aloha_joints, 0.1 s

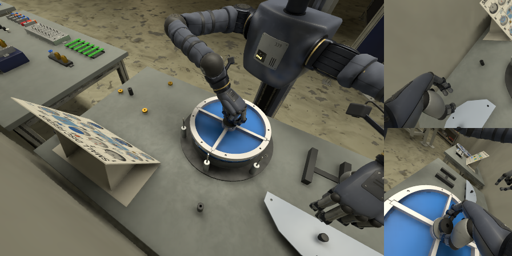R joints 93 16 -89 96 111 -59 -29, 420 101 131, -1 -1 -100, -26 96 -1, 32, tips 15 24 124, 24 70 125, 7 71 125, -10 40 59, -21 39 53. L joints 118 81 -97 100 85 -75 20, 520 450 242, 0 0 -100, -100 -1 0, 24, tips 15 -27 125, 24 -66 126, 6 -66 125, -10 -40 66, -22 -39 60. Torso joints 599. Base. Camera 812 346 641, -38 -47 -80, -79 61 1
[2.053, 1.410, -1.687, 1.747, 1.489, -1.301, 0.353, 0.25, 0.015, -0.027, 0.125, 0.024, -0.066, 0.126, 0.006, -0.066, 0.125, -0.010, -0.040, 0.066, -0.022, -0.039, 0.060, 1.626, 0.279, -1.552, 1.684, 1.930, -1.029, -0.509, 0.33, 0.015, 0.024, 0.124, 0.024, 0.070, 0.125, 0.007, 0.071, 0.125, -0.010, 0.040, 0.059, -0.021, 0.039, 0.053, 0.599, 0.000, 0.000, 0.000]

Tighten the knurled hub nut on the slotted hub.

[2.055, 1.410, -1.686, 1.746, 1.489, -1.305, 0.353, 0.25, 0.015, -0.027, 0.124, 0.024, -0.066, 0.126, 0.006, -0.066, 0.125, -0.010, -0.040, 0.066, -0.022, -0.039, 0.060, 1.726, 0.325, -1.654, 1.842, 1.688, -0.861, 0.023, 0.18, 0.019, 0.044, 0.119, 0.023, 0.060, 0.123, 0.006, 0.061, 0.122, -0.010, 0.041, 0.058, -0.021, 0.040, 0.052, 0.599, 0.000, 0.000, 0.000]
